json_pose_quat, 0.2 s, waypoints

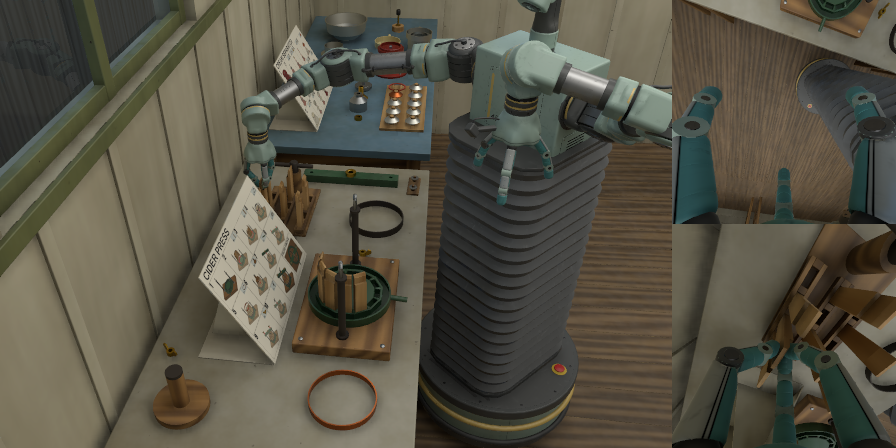R 520 -553 857, 0 0 -100, -67 74 0, 1, tips 0 -13 146, 5 4 146, -5 4 145. L 399 230 1211, 0 0 -100, 0 -100 0, 142, tips 0 82 147, 71 -41 147, -71 -41 147. Base. Camera 1344 901 1926, -48 -64 -60, -79 62 -2
{"right": {"position": [0.520, -0.553, 0.857], "rotation": [0.001, 0.360, -0.933, 0.000], "gripper": 0.001, "thumb": [0.000, -0.013, 0.146], "index": [0.005, 0.004, 0.146], "middle": [-0.005, 0.004, 0.145]}, "left": {"position": [0.399, 0.230, 1.211], "rotation": [0.001, -1.000, 0.000, 0.001], "gripper": 0.142, "thumb": [0.000, 0.082, 0.147], "index": [0.071, -0.041, 0.147], "middle": [-0.071, -0.041, 0.147]}, "base": [0.000, 0.000, 0.000]}

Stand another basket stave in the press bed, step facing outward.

{"right": {"position": [0.520, -0.554, 0.908], "gripper": 0.026, "thumb": [0.000, 0.011, 0.131], "index": [-0.023, -0.013, 0.121], "middle": [0.022, -0.013, 0.121]}, "left": {"position": [0.398, 0.230, 1.211], "rotation": [0.000, -1.000, 0.000, 0.000]}}
